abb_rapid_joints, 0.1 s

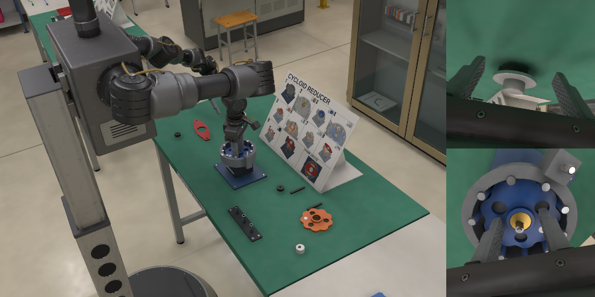R joints 79 -4 -115 82 -65 -7 45, 458 0 106, -1 0 -100, -75 -66 0, 47. L joints 58 26 -124 11 -9 67 49, 610 398 37, 12 -60 -79, 98 20 0, 90. Torso joints 893. Base. Camera -126 -1241 1116, 31 75 -59, 89 -45 -9
T_ROB_R: MoveAbsJ [79.0,-3.6,-114.9,81.7,-64.6,-7.2,44.7], vmax, fine, tool0;
T_ROB_R: g_MoveTo 47.4;
T_ROB_L: MoveAbsJ [57.6,25.9,-124.4,10.7,-8.9,66.8,49.4], vmax, fine, tool0;
T_ROB_L: g_MoveTo 90.3;
Set_torso [893.4];
Set_base [0.0,0.0,0.0];

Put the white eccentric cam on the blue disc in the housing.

T_ROB_R: MoveAbsJ [79.9,-3.3,-114.2,82.9,-65.4,-6.9,45.4], vmax, fine, tool0;
